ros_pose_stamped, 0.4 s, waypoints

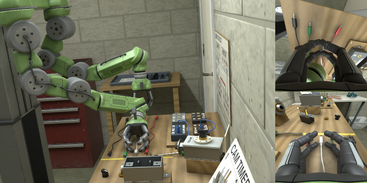R 445 -167 27, 4 -94 -34, -100 -4 0, 16, tips 18 -16 147, 18 16 147, -18 17 147, -18 -17 147. L 446 160 72, 2 -10 -99, 99 17 0, 0, tips 18 3 147, 18 -7 147, -18 -7 146, -18 9 147. Base. Camera 649 -1298 544, -15 96 -25, 99 12 -10
right_pose: {position: {x: 0.4445, y: -0.1672, z: 0.0268}, orientation: {x: 0.591, y: -0.566, z: 0.416, w: 0.398}}
right_gripper: {position: 0.0160}
right_thumb: {thumb_x: 0.0184, thumb_y: -0.0162, thumb_z: 0.1468}
right_index: {index_x: 0.0184, index_y: 0.0158, index_z: 0.1469}
right_middle: {middle_x: -0.0184, middle_y: 0.0170, middle_z: 0.1469}
right_ring: {ring_x: -0.0184, ring_y: -0.0167, ring_z: 0.1468}
left_pose: {position: {x: 0.4464, y: 0.1595, z: 0.0717}, orientation: {x: 0.643, y: 0.764, z: -0.033, w: 0.041}}
left_gripper: {position: 0.0000}
left_thumb: {thumb_x: 0.0184, thumb_y: 0.0031, thumb_z: 0.1466}
left_index: {index_x: 0.0184, index_y: -0.0072, index_z: 0.1470}
left_middle: {middle_x: -0.0184, middle_y: -0.0073, middle_z: 0.1464}
left_ring: {ring_x: -0.0184, ring_y: 0.0089, ring_z: 0.1466}
base: {forward: 0.0000, left: 0.0000, turn_left: 0.000}

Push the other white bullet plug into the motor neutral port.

right_pose: {position: {x: 0.4442, y: -0.1677, z: 0.0253}, orientation: {x: 0.591, y: -0.566, z: 0.415, w: 0.398}}
right_gripper: {position: 0.0049}
right_thumb: {thumb_x: 0.0184, thumb_y: -0.0112, thumb_z: 0.1468}
right_index: {index_x: 0.0184, index_y: 0.0098, index_z: 0.1469}
right_middle: {middle_x: -0.0184, middle_y: 0.0112, middle_z: 0.1470}
right_ring: {ring_x: -0.0184, ring_y: -0.0104, ring_z: 0.1468}
left_pose: {position: {x: 0.4467, y: 0.1596, z: 0.0716}, orientation: {x: 0.643, y: 0.764, z: -0.033, w: 0.041}}
left_gripper: {position: 0.0003}
left_thumb: {thumb_x: 0.0184, thumb_y: -0.0110, thumb_z: 0.1393}
left_index: {index_x: 0.0184, index_y: 0.0139, index_z: 0.1359}
left_middle: {middle_x: -0.0184, middle_y: 0.0122, middle_z: 0.1361}
left_ring: {ring_x: -0.0184, ring_y: -0.0111, ring_z: 0.1364}
